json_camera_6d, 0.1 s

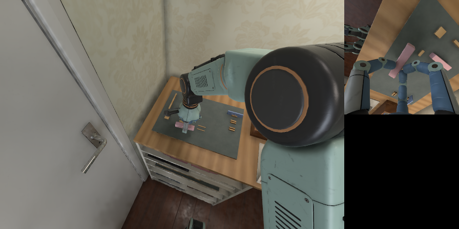R 67 44 708, -1 57 82, 27 -79 55, 12, tips 0 -22 134, 9 7 130, -6 7 130. Base. Camera 699, 0 -58 -82
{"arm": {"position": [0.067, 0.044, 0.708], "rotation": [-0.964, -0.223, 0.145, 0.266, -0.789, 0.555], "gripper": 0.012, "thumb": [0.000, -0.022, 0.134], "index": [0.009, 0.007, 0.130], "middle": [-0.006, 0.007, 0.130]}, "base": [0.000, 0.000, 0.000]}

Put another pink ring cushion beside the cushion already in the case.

{"arm": {"position": [0.122, 0.024, 0.698], "rotation": [-0.830, -0.454, 0.324, 0.558, -0.670, 0.490], "gripper": 0.000, "thumb": [0.000, -0.014, 0.129], "index": [0.006, 0.004, 0.127], "middle": [-0.004, 0.002, 0.127]}, "base": [0.000, 0.000, 0.000]}
